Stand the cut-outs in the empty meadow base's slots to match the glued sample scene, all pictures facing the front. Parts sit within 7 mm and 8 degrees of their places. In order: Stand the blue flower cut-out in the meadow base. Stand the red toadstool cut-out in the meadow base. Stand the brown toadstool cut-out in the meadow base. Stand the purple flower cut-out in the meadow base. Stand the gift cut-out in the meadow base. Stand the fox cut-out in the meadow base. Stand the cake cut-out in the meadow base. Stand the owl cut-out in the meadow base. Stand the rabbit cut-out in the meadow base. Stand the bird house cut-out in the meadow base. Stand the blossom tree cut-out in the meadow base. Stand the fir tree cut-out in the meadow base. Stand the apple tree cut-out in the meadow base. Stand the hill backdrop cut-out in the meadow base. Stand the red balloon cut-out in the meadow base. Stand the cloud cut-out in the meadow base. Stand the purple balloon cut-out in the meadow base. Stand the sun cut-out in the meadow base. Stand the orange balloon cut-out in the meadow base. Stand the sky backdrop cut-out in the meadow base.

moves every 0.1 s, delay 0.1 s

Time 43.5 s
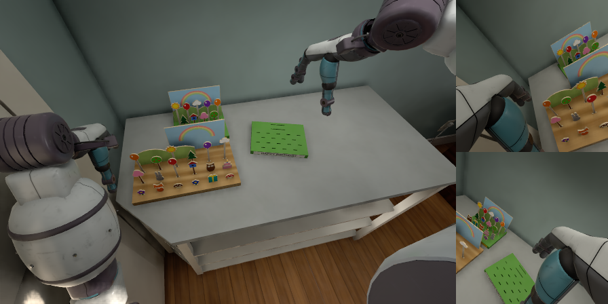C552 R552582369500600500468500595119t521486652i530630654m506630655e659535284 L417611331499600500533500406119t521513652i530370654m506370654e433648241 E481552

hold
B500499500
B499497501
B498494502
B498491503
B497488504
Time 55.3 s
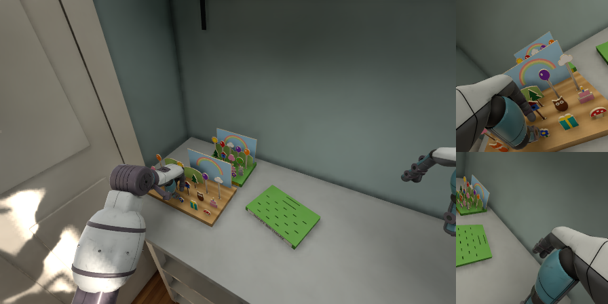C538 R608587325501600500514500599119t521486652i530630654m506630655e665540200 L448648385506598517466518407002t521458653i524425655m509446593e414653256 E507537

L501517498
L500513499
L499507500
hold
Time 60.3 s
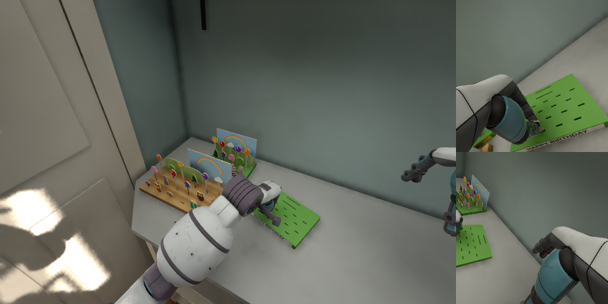C538 R608587325501600500514500599119t521486652i530630654m506630655e665540201 L531652367508599513441515420000t522450653i525432655m509444579e427647276 E507537

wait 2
L500501500
hold
L500502501
L501503501
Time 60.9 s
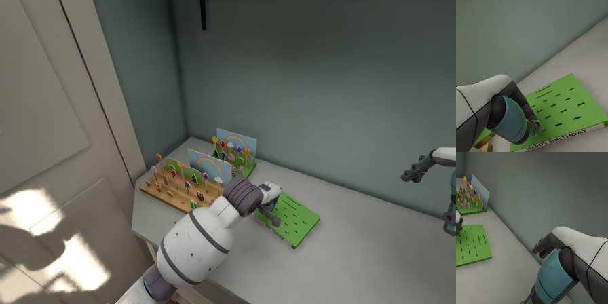C538 R608587325501600500514500599119t521486652i530630654m506630655e665540201 L531652367508599513441515420000t522450653i525432655m509444579e427647276 E507537

L501505501500499500500
L501506500
L500506500
L500506500
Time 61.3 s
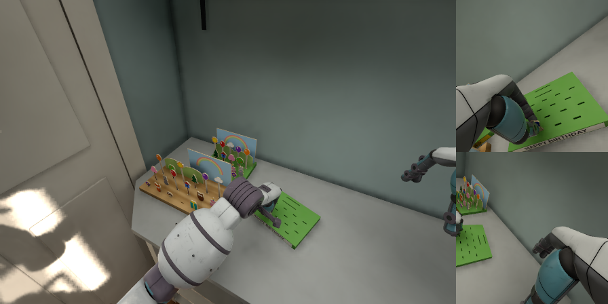C538 R608587325501600500514500599119t521486652i530630654m506630655e665540201 L531654367508599513442515420000t522450653i525432655m509444579e427648275 E507537

L499505500
L500503500
L500501500
hold
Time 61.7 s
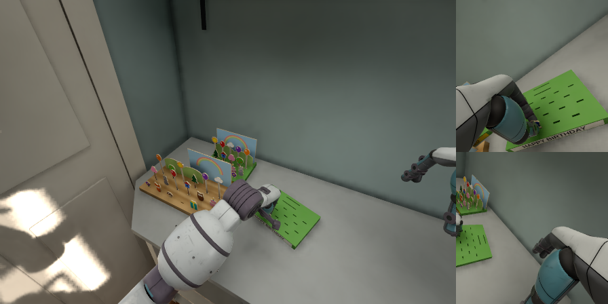C538 R608587325501600500514500599119t521486652i530630654m506630655e665540201 L531656367508599513442515420000t522450653i525432655m509444579e427648275 E507537

hold
Lt502494498i501506498
Lt500499500i500501500
Lt500501500i500499500
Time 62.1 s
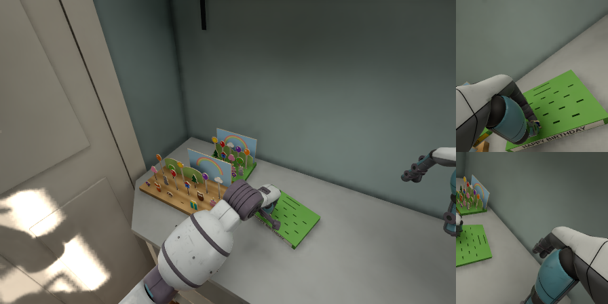C538 R608587325501600500514500599119t521486652i530630654m506630655e665540201 L531656367508599513442515420000t522450653i525432655m509444579e427648275 E507537

hold
Lt500501500i500499500
Lt500501500
Lt500505500i499496500
Li499495499
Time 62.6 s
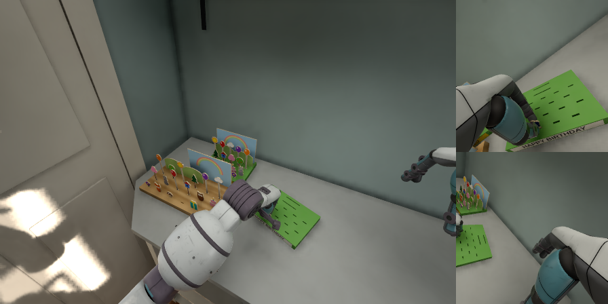C538 R608587325501600500514500599119t521486652i530630654m506630655e665540201 L531656367508599513442515420000t521452653i525430655m509444579e427648275 E507537

Li499497500m500501502
Lt500502500m500499505
Lt500502500i500499500m500501508
Lm500501504
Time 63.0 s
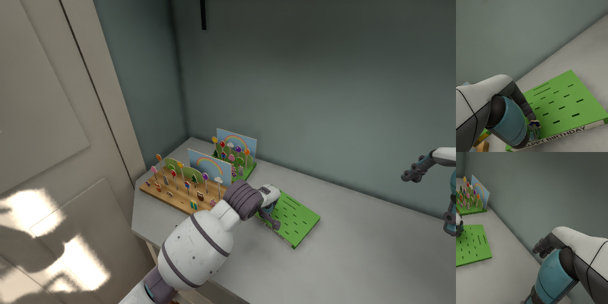C538 R608587325501600500514500599119t521486652i530630654m506630655e665540201 L531656367508599513442515420001t521457653i524426655m509444582e427648275 E507537

Li500499500m500503506
Lm500500506
L500497500m500500506
L500491500
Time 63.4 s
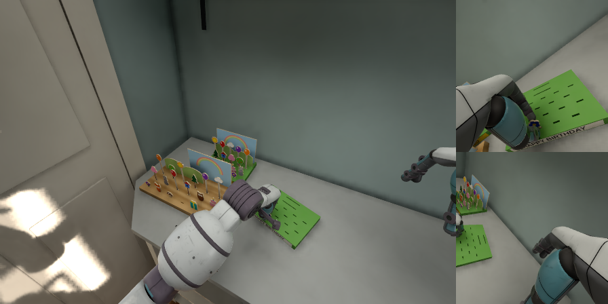C538 R608587325501600500514500599119t521486652i530630654m506630655e665540201 L531656367508599513442515420002t521458653i524425655m509446590e427648275 E507537

L497484500500499501500m500500502
L489480500500498501500
L478481501499497500500
L463486502499495500500
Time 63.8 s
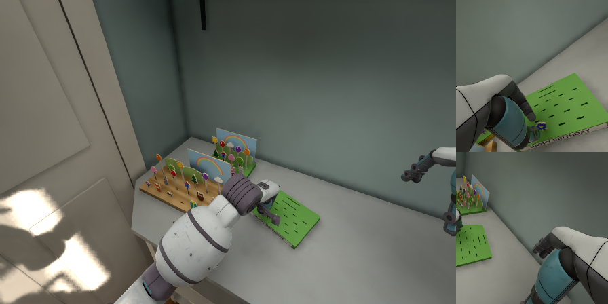C538 R608587325500600500514500599119t521486652i530630654m506630655e665540200 L528649367507599513443515419002t521458653i524425655m509446593e426647276 E507537

L452491503499493500500
L446493503499492501500
L445492503499492501500
L446492503500492501500
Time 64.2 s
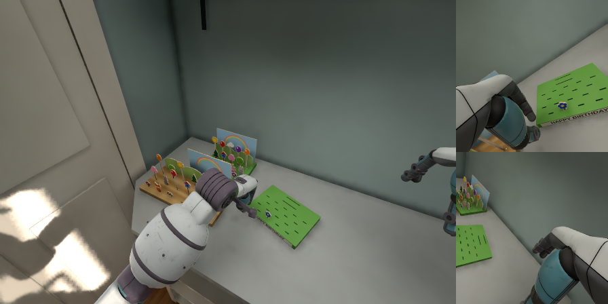C538 R608587325500600500514500599119t521486652i530630654m506630655e665540200 L511645368506599513450514414002t521458653i524425655m509446593e416647273 E507537

L446492503499492501500
L446492503499492501500
L450495503499493500500
L457503503499494500500
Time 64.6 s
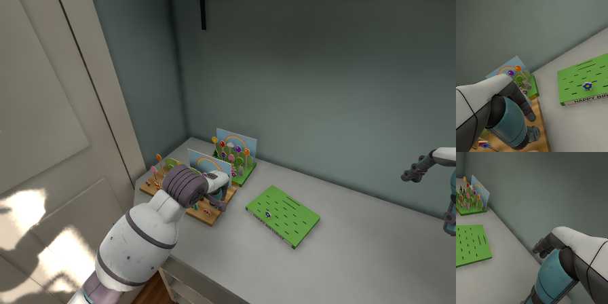C538 R608587325500600500514500599119t521486652i530630654m506630655e665540200 L485641370504599513462513409002t521458653i524425655m509446593e403645268 E507537

L468510502499495501500
L482516501500496501500e487499488
L492515500e493500491
L498509500
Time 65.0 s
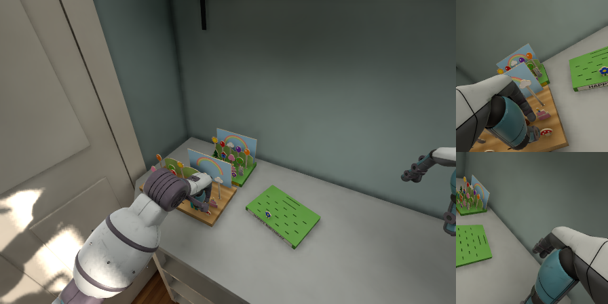C538 R608587325500600500514500599119t521486652i530630654m506630655e665540201 L473646370503599512468512406002t521458653i524425655m509446593e394644263 E507537

hold
hold
hold
L503504499
L505509499
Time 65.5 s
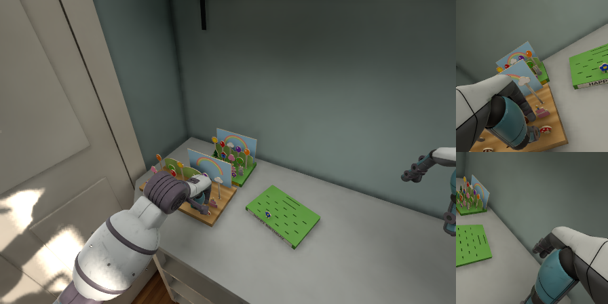C538 R608587325501600500514500599119t521486652i530630654m506630655e665540201 L473647370503599512468513406002t521458653i524425655m509446593e394644261 E507537

L505515498
L503517499
L501516499
L500511500
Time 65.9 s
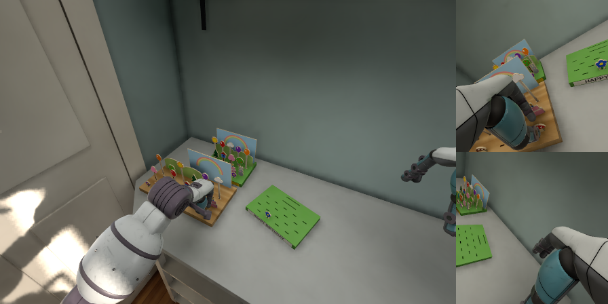C538 R608587325501600500514500599119t521486652i530630654m506630655e665540201 L475652370503599512468512406002t521458653i524425655m509446593e395645259 E507537

L500506500
hold
hold
hold
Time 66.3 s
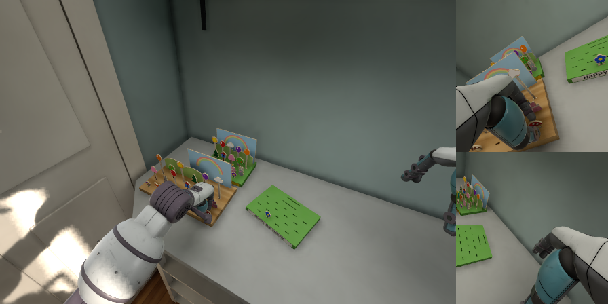C538 R608587325501600500514500599119t521486652i530630654m506630655e665540201 L475655370503599512468513406002t521458653i524425655m509446593e395646257 E507537

Lt500498500i500503500
Lt500496500i500504500
Li500505500
Lt500496500i501505500
Lt500496500i501505500
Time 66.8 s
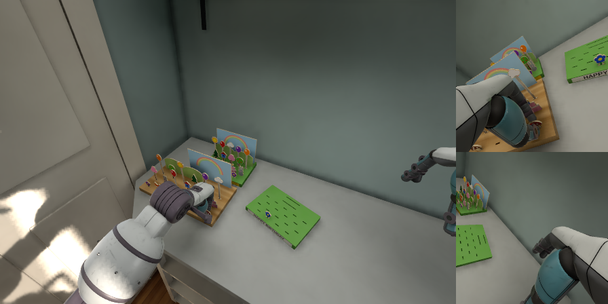C538 R608587325501600500514500599119t521486652i530630654m506630655e665540201 L475655370503599512468513406000t521455653i524429655m509446593e395646257 E507537

Li501505500
Lt500496500i500501500
Lt500498499i500503498
Lt501494498i501508497m500500497
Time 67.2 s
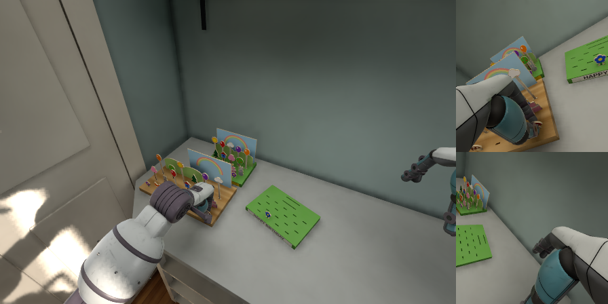C538 R608587325501600500514500599119t521486652i530630654m506630655e665540201 L475655370503599512468513406000t521452653i525432656m509446593e395646258 E507537

Lt501490496i502513495m500501496
hold
Lt501490497m500500496
Lm500500496
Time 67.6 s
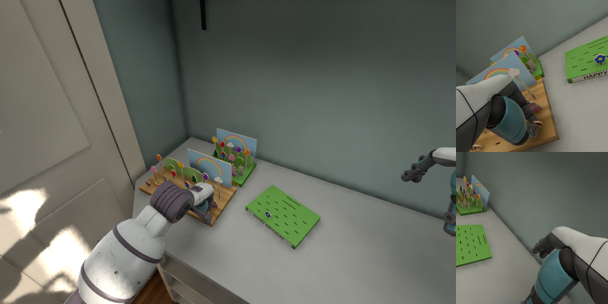C538 R608587325501600500514500599119t521486652i530630654m506630655e665540200 L475655370503599512468513406000t522451653i525433655m509447589e395646257 E507537

Lm500500496
L500496500m500500496
L500489500
L501479500500501499500m500500496
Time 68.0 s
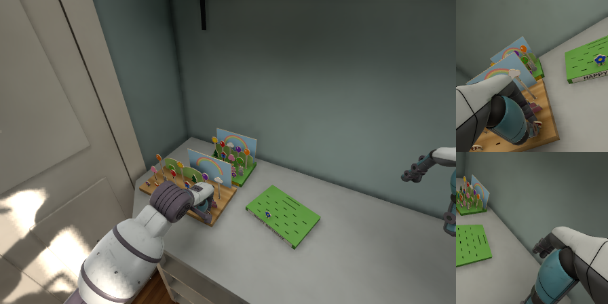C538 R608587325501600500514500599119t521486652i530630654m506630655e665540200 L475654370503599512468513406000t521451653i525433655m509446584e395646258 E507537

L504471500500502499500
L514469502500504500500t501490496m500499497
L529473504500506500500
L543482505500508500500
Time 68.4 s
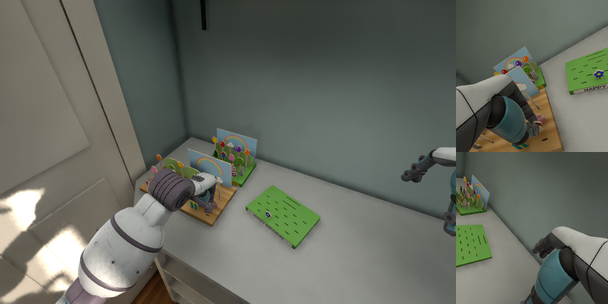C538 R608587325501600500514500599119t521486652i530630654m506630655e665540201 L479643370504599513464513408000t521451653i525433655m509446580e396644264 E507537

L551493505500509500500m500499498
L554500506500509500500
L554503506500509500500
L552502506500509500500
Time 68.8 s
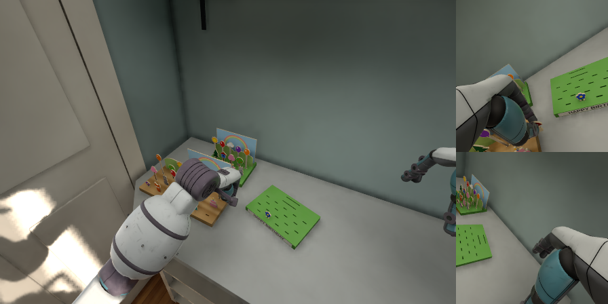C538 R608587325501600500514500599119t521486652i530630654m506630655e665539201 L497640372505599512454513412000t521451652i525433654m509445579e408644275 E507537

L550503505500509500500
L544507505500508499500
L534514503500507499500
L521518502
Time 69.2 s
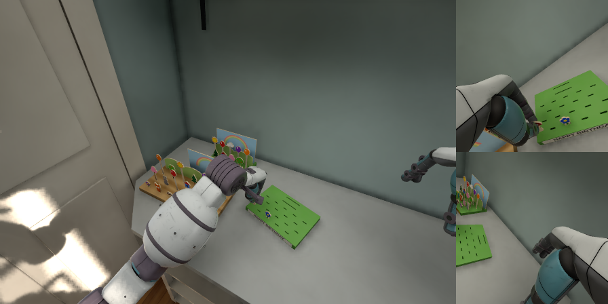C538 R608587325501600500514500599119t521486652i530630654m506630655e665539201 L520643374506599510442512419000t521451652i525433654m509444578e421643283 E507537

L509517501501502499500
L502513500
hold
L499502500500500500500
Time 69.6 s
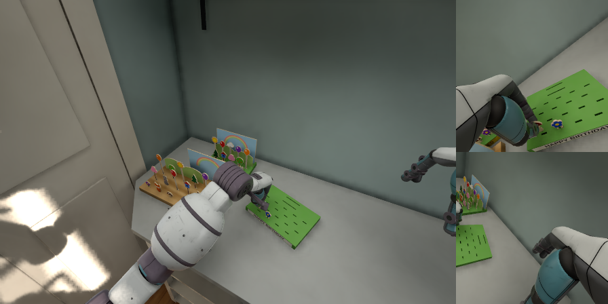C538 R608587325501600500514500599119t521486652i530630654m506630655e665540200 L524649375507599511440513421000t521451652i525433654m509444578e424644282 E507537

L500500500
hold
L500501500500499500500
L500503500500498501500
L500505499500497501500
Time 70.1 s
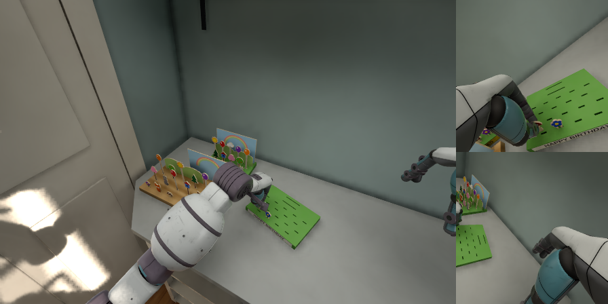C538 R608587325501600500514500599119t521486652i530630654m506630655e665540200 L524649375507599511440513421000t521451652i525433654m509444578e424644281 E507537

L500507499500497501500
L500506500
hold
hold
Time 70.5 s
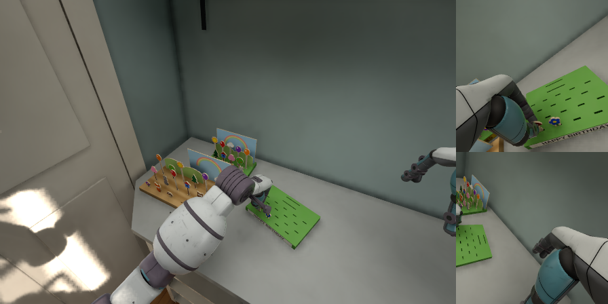C538 R608587325501600500514500599119t521486652i530630654m506630655e665540201 L524652374505599511443512419000t521451652i525433654m509444578e425645280 E507537

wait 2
L500501501
L500502501
L501503501
L501504501
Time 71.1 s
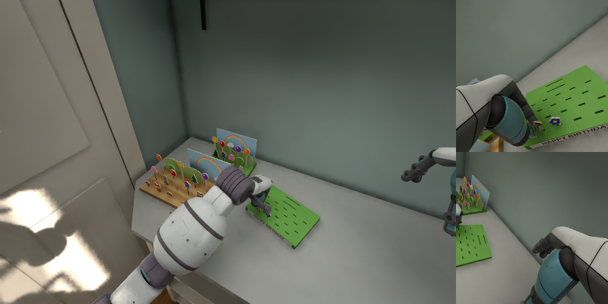C538 R608587325501600500514500599119t521486652i530630654m506630655e665540201 L524652375505599511443512419000t521451652i525433654m509444578e425645280 E507537

L500505500
L499506500
L499506500500499500500
L500505500
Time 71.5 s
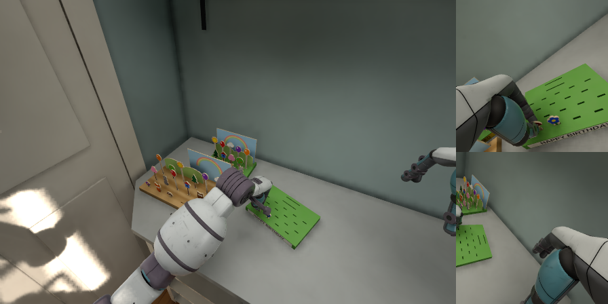C538 R608587325501600500514500599119t521486652i530630654m506630655e665540201 L524654375505599511443512419000t521451652i525433654m509444578e425645279 E507537

L500504500
L500503500
hold
hold
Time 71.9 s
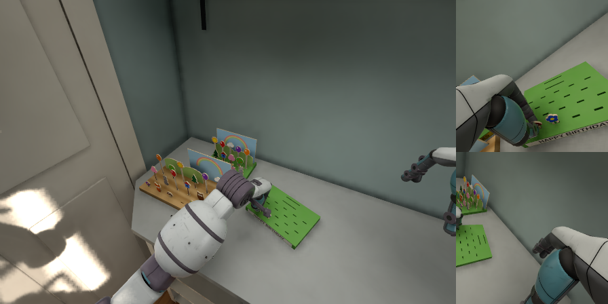C538 R608587325501600500514500599119t521486652i530630654m506630655e665540201 L524656375505599511444512418000t521451652i525433654m509444578e425646279 E507537

hold
Lt501494498i501506498
Lt500499500i500501500
Lt500501500i500499500
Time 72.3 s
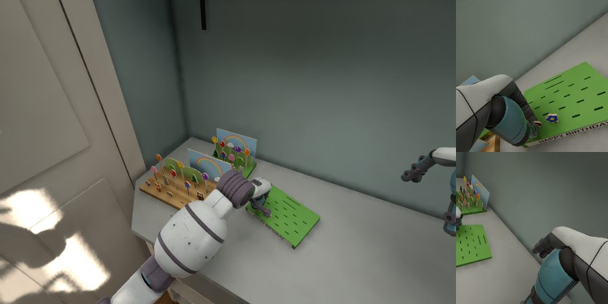C538 R608587325501600500514500599119t521486652i530630654m506630655e665540201 L524656375505599511444512418000t521451652i525433655m509444578e425646279 E507537

hold
Lt500501500i500499500
Lt500501500i500499500
Lt500504500i499496500
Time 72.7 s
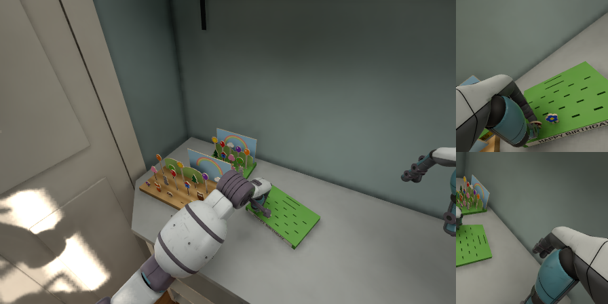C538 R608587325501600500514500599119t521486652i530630654m506630655e665540201 L524656375505599511444512418000t521453652i525431655m509444578e425646279 E507537

hold
Li499496500m500500502
Li500497500
Lt501501501m500500507
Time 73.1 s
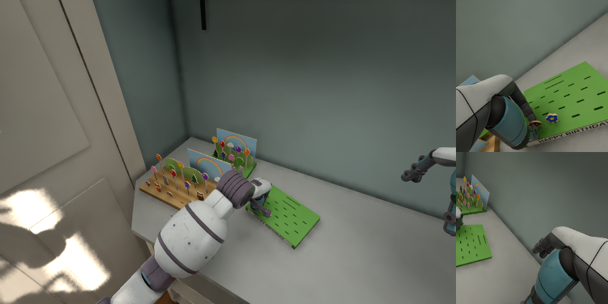C538 R608587325501600500514500599119t521486652i530630654m506630655e665540201 L524656375505599511444512418000t521457652i524427655m509444579e425646279 E507537

Lm500501510
Lt500501500m500501509
Lt500501500m500499505
L500497500m500500503
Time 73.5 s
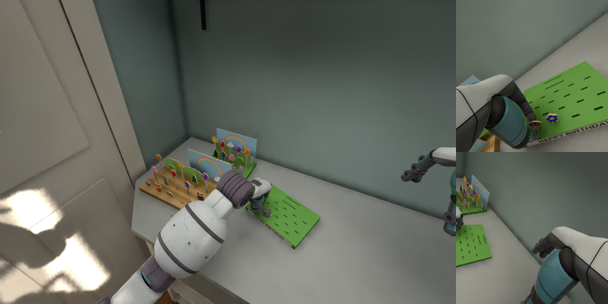C538 R608587325501600500514500599119t521486652i530630654m506630655e665540201 L524656375505599511444512418002t521458653i524426655m509446589e425646279 E507537

L500491500m500500503
L500482500
L499474500
L496465501499499500500
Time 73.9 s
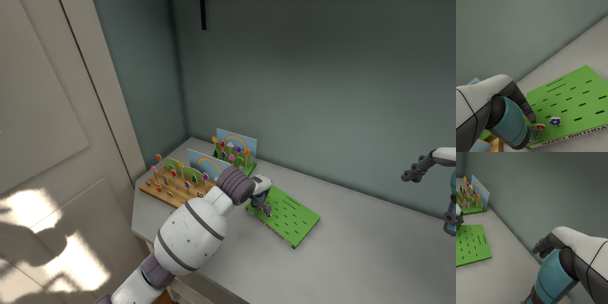C538 R608587325501600500514500599119t521486652i530630654m506630655e665540200 L524651375505599511444512418002t521458653i524426655m509445592e425645280 E507537

L491458503497498501500
L484455504495497503500
L474457507493496504500
L464463509492496505500
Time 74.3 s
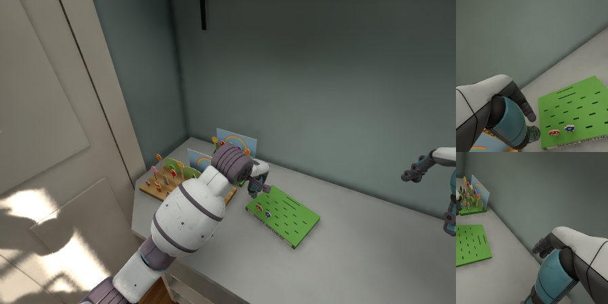C538 R608587325501600500514500599119t521486652i530630654m506630655e665540201 L519634376503600507446507416002t521458653i524426655m509445592e427640288 E507537

L456472511490496506500
L450481511490496506500
L447489512491496505500
L446495512494497504500
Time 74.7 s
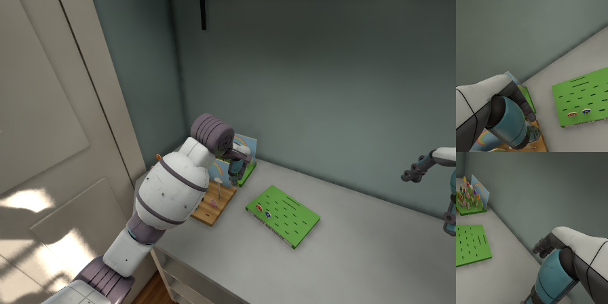C538 R608587325500600500514500599119t521486652i530630654m506630655e665540200 L500623380496600494452493413002t521458653i524426655m509445592e422633297 E507537

L446500511497497502500
L445504510500496500500
L445506509503496498500
L445505508507496497500
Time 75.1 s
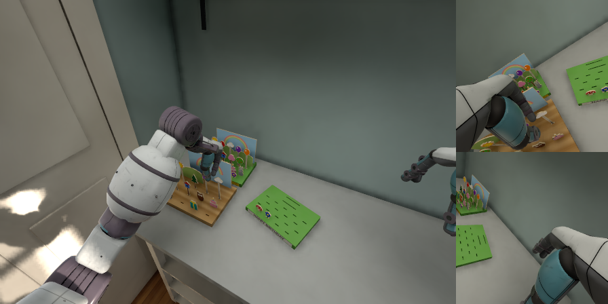C538 R608587325500600500514500599119t521486652i530630654m506630655e665540200 L477623384495599491456489411002t521458653i524426655m509445592e410630296 E507537

L445505508510496496500
L445507508511496495500
L446511507511496495500
L448517507511496496500
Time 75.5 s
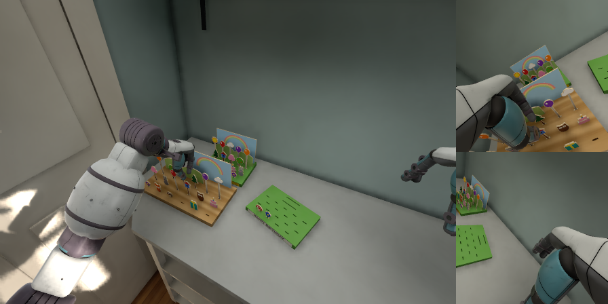C538 R608587325500600500514500599119t521486652i530630654m506630655e665540201 L454626388502600504461505408002t521458653i524426655m509445592e394633283 E507537

L453525507509496497500
L462531506507496497500
L475535504504497498500
L486533502502498500500
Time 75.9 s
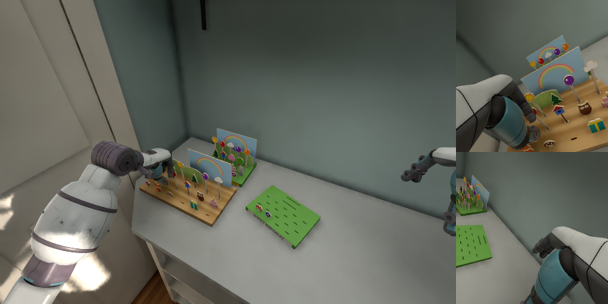C538 R608587325500600500514500599119t521486652i530630654m506630655e665540201 L437636392506598516466517407002t521458653i524426655m509445592e384636267 E507537

L494528501501498501500
L498518500
L500509500
L500502500
